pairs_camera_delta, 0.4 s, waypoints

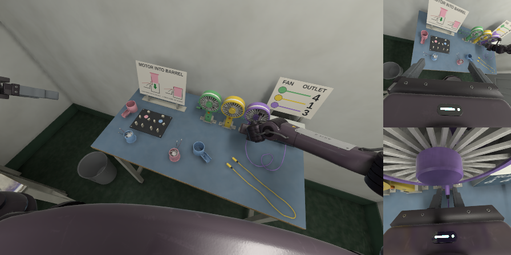R 300 17 816, 21 -1 98, 94 29 -20, 26. L -413 -91 434, 47 1 88, 88 11 -47, 110. Base. Camera 741, 0 -57 -82

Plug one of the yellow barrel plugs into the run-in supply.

R: position x=-31 y=+29 z=-93 rotation rx=-9.2 ry=-11.4 rz=-21.6 | L: position x=+0 y=+0 z=+0 rotation rx=+0.0 ry=-0.1 rz=+0.0 | base forward=+0 left=+0 turn_left=+0.0
